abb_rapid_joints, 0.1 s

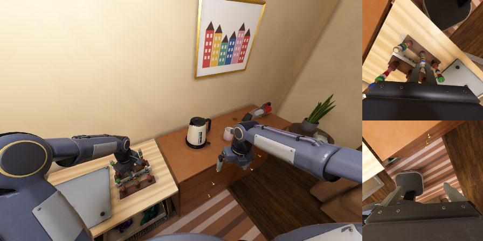R joints 7 4 11 112 -23 67 14, 364 -253 1063, 0 0 -100, 0 -100 0, 110. L joints -10 23 -12 109 -20 49 -110, 424 238 961, 0 -1 -100, -85 52 0, 15. Torso joints 532. Base. Camera 59 -5 1567, 80 -4 -60, -5 -100 0
T_ROB_R: MoveAbsJ [7.2,3.6,11.4,112.0,-22.8,67.4,13.8], vmax, fine, tool0;
T_ROB_R: g_MoveTo 110.0;
T_ROB_L: MoveAbsJ [-9.6,23.2,-12.4,109.3,-19.8,49.1,-110.1], vmax, fine, tool0;
T_ROB_L: g_MoveTo 14.9;
Set_torso [532.2];
Set_base [0.0,0.0,0.0];

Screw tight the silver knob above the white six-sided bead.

T_ROB_L: MoveAbsJ [-4.5,23.0,-6.3,109.0,-22.4,50.2,-134.2], vmax, fine, tool0;
T_ROB_L: g_MoveTo 0.0;
Set_base [0.1,-0.1,0.0];
